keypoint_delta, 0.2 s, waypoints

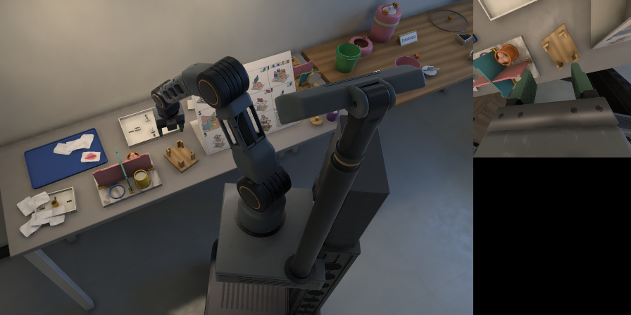R -217 1034 873, -7 99 12, 94 3 33, 62. Base. Camera 1219, 1 81 59, 100 -1 0

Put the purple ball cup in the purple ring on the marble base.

R552500514503500511508498495 B500500500
